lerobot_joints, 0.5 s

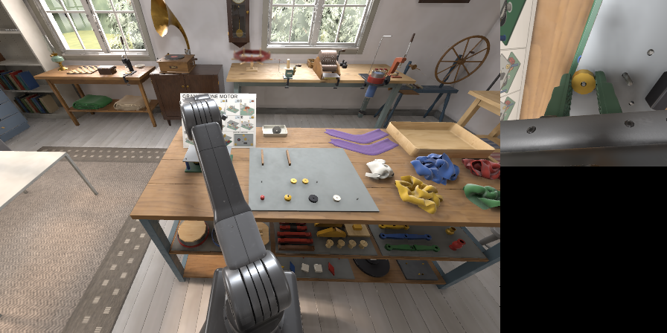R joints -25 68 30 0 81 89, 750 253 88, 0 0 -100, -90 -44 0, 27. Torso joints 430. Base. Head 3 41. Camera -83 6 679, 75 3 -66, 5 -100 0
{"j1.pos": -25.1, "j2.pos": 68.2, "j3.pos": 30.4, "j4.pos": 0.2, "j5.pos": 81.1, "j6.pos": 88.7, "grip.pos": 24, "t1.pos": 430.0, "forward.pos": 0.0, "left.pos": 0.0, "turn_left.pos": 0.0, "pan.pos": 2.6, "tilt.pos": 41.3}

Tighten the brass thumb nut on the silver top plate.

{"j1.pos": -25.1, "j2.pos": 68.2, "j3.pos": 30.5, "j4.pos": -0.1, "j5.pos": 81.0, "j6.pos": 152.4, "grip.pos": 0, "t1.pos": 430.0, "forward.pos": 0.0, "left.pos": -0.1, "turn_left.pos": 0.0, "pan.pos": 2.5, "tilt.pos": 41.3}
